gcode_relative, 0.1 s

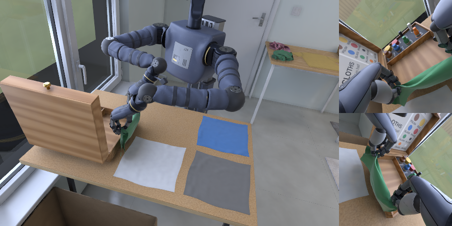R 460 50 950, 0 0 -100, 94 -35 0, 0, tips 14 50 120, 19 56 126, 3 57 125, -13 50 122, -28 52 109. L 607 133 949, 4 3 -100, -55 83 0, 0, tips 16 -41 123, 22 -57 125, 4 -56 125, -13 -51 122, -27 -54 110. Base. Camera 1035 744 1569, -62 -53 -58, -70 71 9

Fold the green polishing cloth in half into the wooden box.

G4 P0
